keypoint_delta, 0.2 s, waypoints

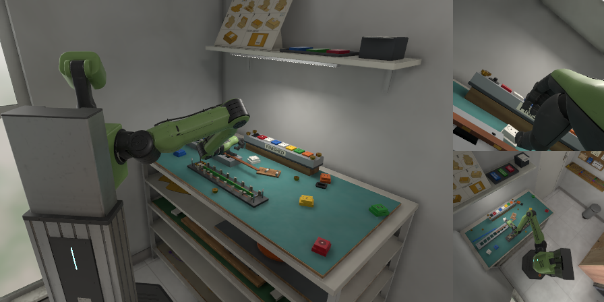R 64 565 1317, 54 70 46, 54 -71 46, 35, tips 15 22 124, 24 73 125, 6 72 126, -10 40 66. Base. Camera 1483, 1 40 92, 100 -1 0

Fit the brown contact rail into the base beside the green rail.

R499518499498502501503495504t500500500i500500500m500500500r500500499 B500500500
